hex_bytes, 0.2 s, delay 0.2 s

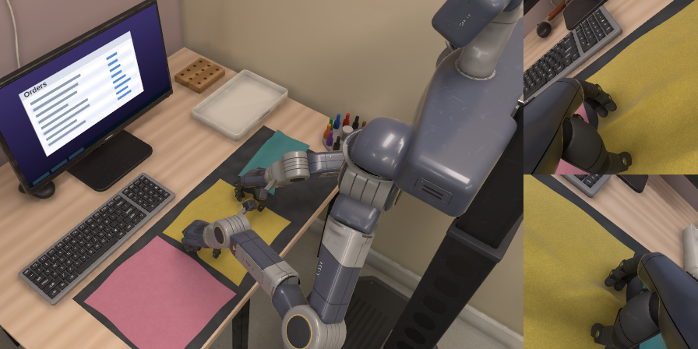R 15 1106 882, -3 100 -4, -81 0 59, 53, tips 15 15 125, 23 83 126, 6 85 125, -10 40 62, -21 39 56. L -106 1106 724, 3 100 5, 80 1 -60, 56, tips 15 -12 125, 23 -84 126, 7 -83 125, -10 -41 62, -21 -40 56. Base. Camera 1843, 3 74 67, 100 -4 0

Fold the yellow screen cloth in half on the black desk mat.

8018058038008008007637FE79E7FC8058228028018348088008008007F98078147FF7FB8038008008006E27FF8428068017D98017FB7D38008008008007FB7FF807800800800
